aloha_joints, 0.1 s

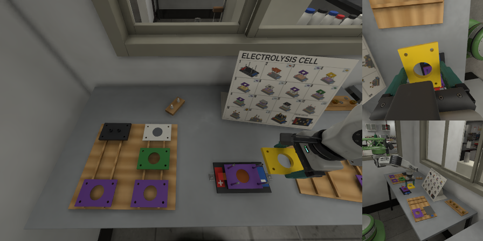R joints 80 106 -116 126 -91 60 -48, 620 -139 121, 0 -1 -100, -100 0 0, 83. Torso joints 472. Base. Camera 511 197 529, 52 2 -85, 3 -100 0
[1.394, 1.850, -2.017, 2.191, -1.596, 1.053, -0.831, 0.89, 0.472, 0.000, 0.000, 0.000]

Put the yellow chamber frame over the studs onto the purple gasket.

[1.286, 1.835, -2.016, 2.302, -1.671, 1.069, -0.615, 0.78, 0.472, 0.000, 0.000, 0.000]
